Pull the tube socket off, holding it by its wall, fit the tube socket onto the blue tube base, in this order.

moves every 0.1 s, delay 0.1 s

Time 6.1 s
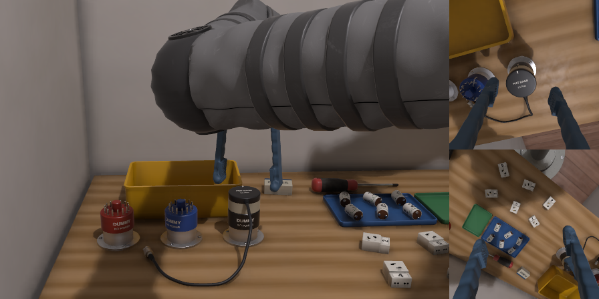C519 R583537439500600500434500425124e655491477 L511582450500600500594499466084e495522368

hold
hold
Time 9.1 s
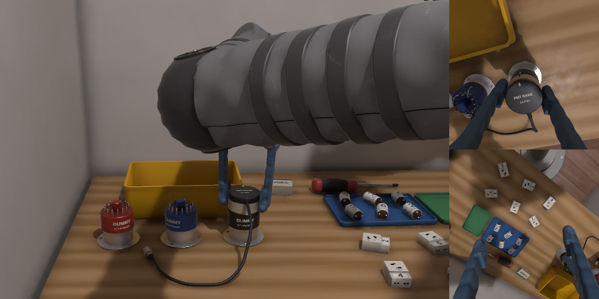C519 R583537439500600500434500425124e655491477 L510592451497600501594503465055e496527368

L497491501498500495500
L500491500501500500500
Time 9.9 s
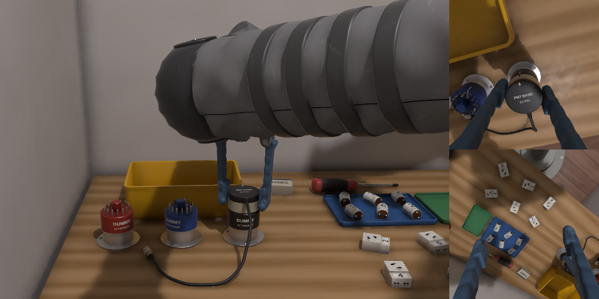C519 R583537439500600500434500425124e655491477 L510591451502600499594498465055e496525369

L503491499503500506500
L504491499503500507500
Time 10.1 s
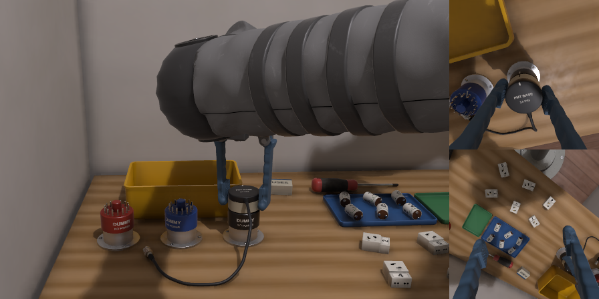C519 R583537439500600500434500425124e655491477 L510591451501600499594499465055e496524369

L500491500500500500500
L496491501497500493500
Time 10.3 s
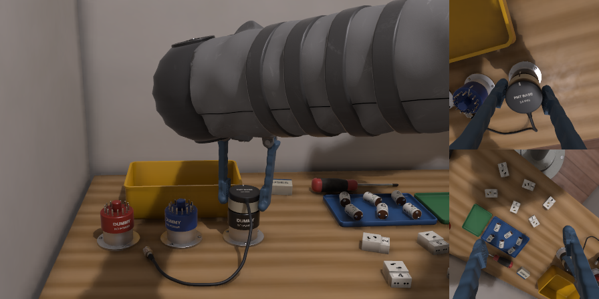C519 R583537439500600500434500425124e655491477 L510591451497600501594504465055e495524368

L497491501498500494500
L500491500501500500500
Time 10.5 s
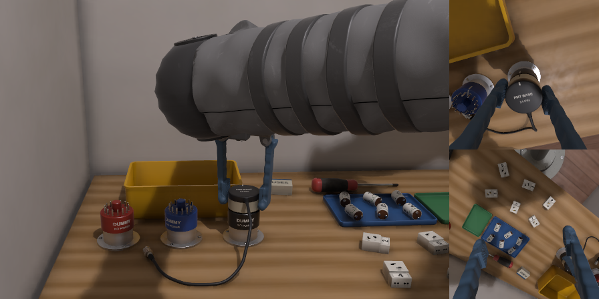C519 R583537439500600500434500425124e655491477 L510591451502600499594498465055e496524369

L503491499503500506500
L504491499503500507500
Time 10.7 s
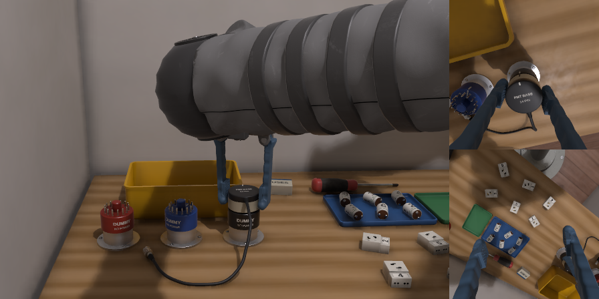C519 R583537439500600500434500425124e655491477 L510591451501600500594499465055e496524369

L500491500500500500500
L496491501497501493500
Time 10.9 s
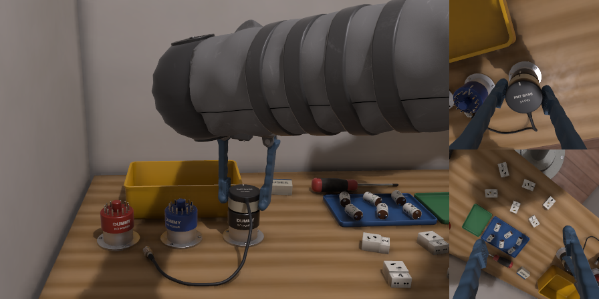C519 R583537439500600500434500425124e655491477 L510591451497600501594503466055e495524368

L497491501498500494500
L500491500500500500500
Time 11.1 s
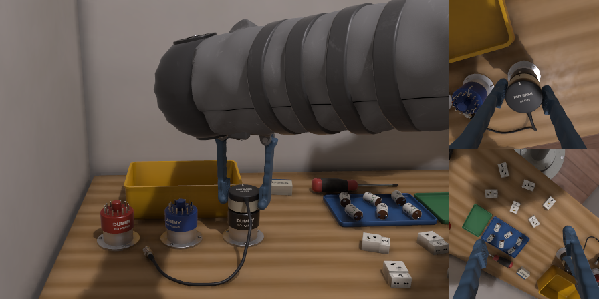C519 R583537439500600500434500425124e655491477 L510591451502600499594498465055e495524369

L503491499503500506500
L504491499503500507500
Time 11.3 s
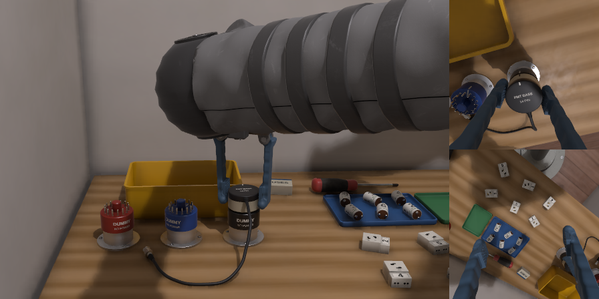C519 R583537439500600500434500425124e655491477 L510591451501600499594499465055e496524369

L500491500500500500500
L496491502497500493500
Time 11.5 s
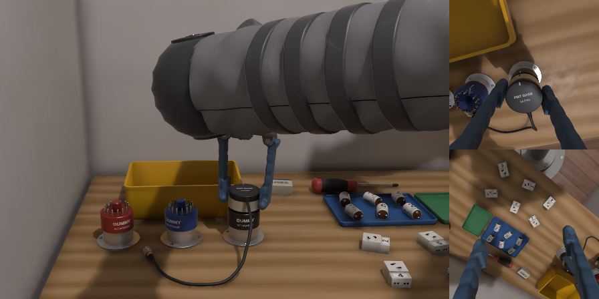C519 R583537439500600500434500425124e655491477 L510590451497600501594504465055e495523368

L497491501498500494500
L500492500501500500500
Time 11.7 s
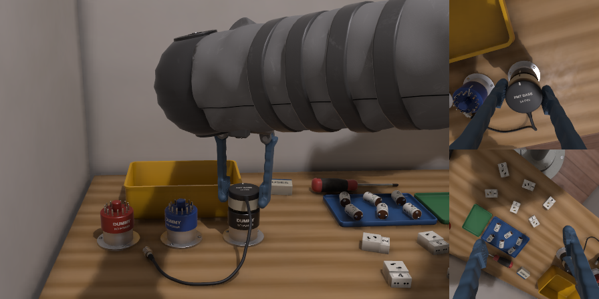C519 R583537439500600500434500425124e655491477 L510590451502600499594497465055e495523369

hold
hold
